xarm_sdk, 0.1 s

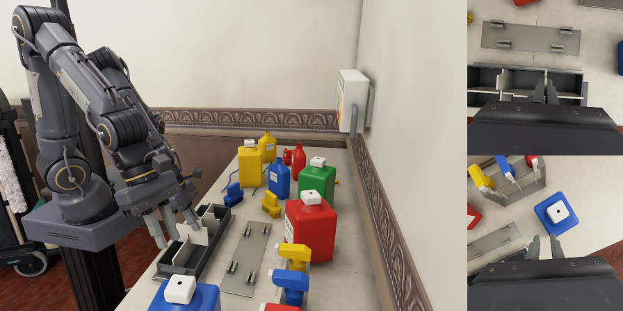R 438 -342 252, 35 -13 -93, -35 -94 0, 20. L 382 -103 112, 42 0 -91, 0 -100 0, 4. Base. Camera 707 -747 593, -28 89 -35, 96 28 -4
right.set_servo_cartesian([437.9, -341.7, 252.0, -180.0, -22.0, -20.4])
right.set_gripper_position(158)
left.set_servo_cartesian([381.9, -103.1, 112.4, -179.8, -24.7, -0.4])
left.set_gripper_position(27)
base.move(0.0, 0.0, 0.0)

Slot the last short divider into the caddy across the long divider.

right.set_servo_cartesian([438.3, -342.1, 251.7, -180.0, -22.0, -20.4])
left.set_servo_cartesian([382.2, -103.2, 106.5, -179.8, -24.8, -0.4])
left.set_gripper_position(0)
base.move(-0.2, 0.0, 0.0)
